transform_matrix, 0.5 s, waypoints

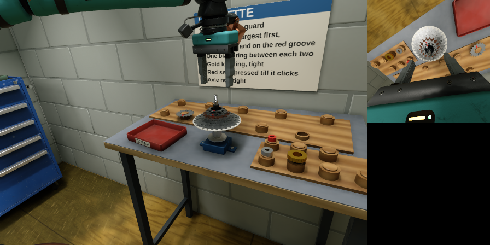R 752 -2 211, 0 0 -100, -40 92 -1, 74. Base. Camera 474 -503 351, 30 86 -41, 93 -37 -10
matrix: -0.919 -0.395 0.004 0.752 -0.395 0.919 -0.005 -0.002 -0.001 -0.006 -1.000 0.211; gripper: 0.074
base: 0.000 0.000 0.000

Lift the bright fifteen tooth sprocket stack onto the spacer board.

matrix: -0.918 -0.395 0.003 0.750 -0.395 0.918 0.000 0.000 -0.003 -0.001 -1.000 0.127
